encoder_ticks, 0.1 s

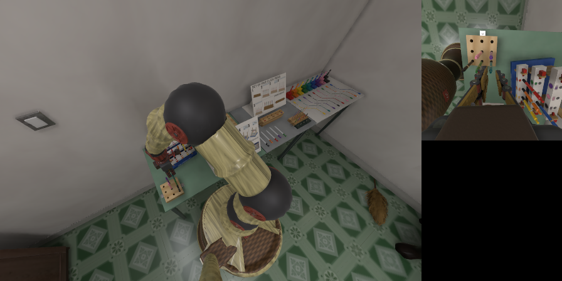R joints -22 0 40 108 0 31 -68, 434 160 179, 0 0 -100, 100 0 0, 20. Torso joints 249. Camera 34 153 969, 47 -33 -82, -58 -82 0
1802,2054,2498,3280,2043,2403,1275,20,249

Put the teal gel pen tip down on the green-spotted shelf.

1796,2053,2501,3283,2054,2399,1271,20,249
